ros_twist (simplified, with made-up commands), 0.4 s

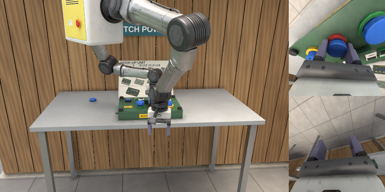R 94 -409 132, 0 0 -100, -73 68 0, 67. L 364 -42 95, 0 0 -100, -27 96 0, 50. Base. Camera -503 -1114 614, 56 76 -33, 81 -59 0

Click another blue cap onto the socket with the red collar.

right_twist: {linear: {x: 0.000, y: 0.000, z: 0.000}, angular: {x: 0.00, y: 0.00, z: 0.00}}
right_gripper: {position: 0.067}
left_twist: {linear: {x: 0.000, y: 0.000, z: 0.032}, angular: {x: 0.00, y: 0.00, z: 0.00}}
left_gripper: {position: 0.040}
cmd_vel: {linear: {x: 0.000, y: 0.000}, angular: {z: 0.000}}
